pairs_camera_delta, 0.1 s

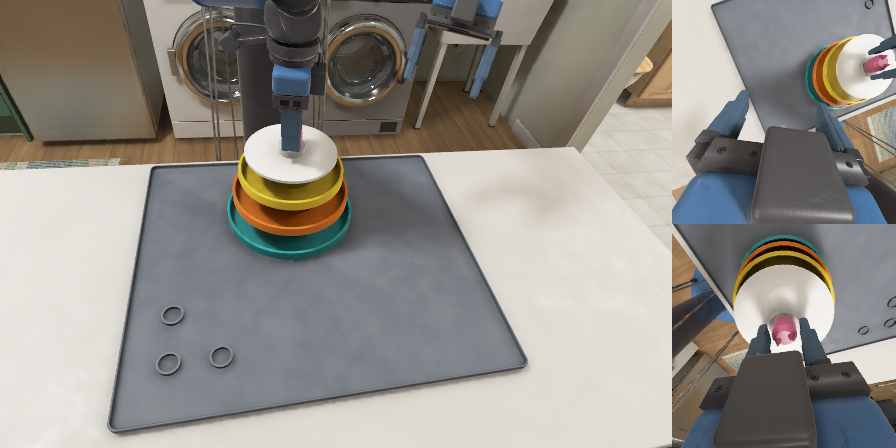R -70 -143 645, -9 67 74, 0 74 -67, 43. L 165 -222 633, -26 92 30, -93 -32 16, 94. Base. Camera 567, 10 -67 -73

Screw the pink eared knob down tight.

R: position x=+0 y=+0 z=+0 rotation rx=+2.4 ry=-16.8 rz=-18.4 | L: position x=+0 y=+0 z=+0 | base forward=+0 left=+0 turn_left=+0.0
